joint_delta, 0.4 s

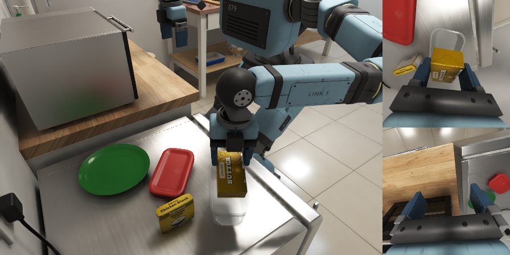R joints 97 7 -84 93 -82 96 -93, 505 81 1116, 0 0 -100, 0 100 0, 94. L joints 72 66 -70 89 83 -93 79, 609 527 983, 0 -1 -100, -84 54 0, 61. Torso joints 272. Camera 887 834 1376, -40 -69 -60, -85 52 -3

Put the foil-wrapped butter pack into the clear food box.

R500500500501500500500500 L481498471497486544499489
